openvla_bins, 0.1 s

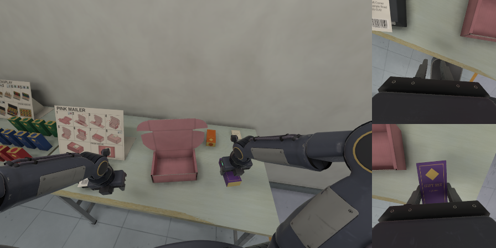R 194 212 670, -2 59 80, 99 -8 9, 58. L -278 259 606, -2 63 78, 99 -8 9, 32. Base. Camera 757, 0 -75 -66

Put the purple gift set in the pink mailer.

125 130 125 128 128 128 122 128 128 128 128 128 128 74 128 128 128
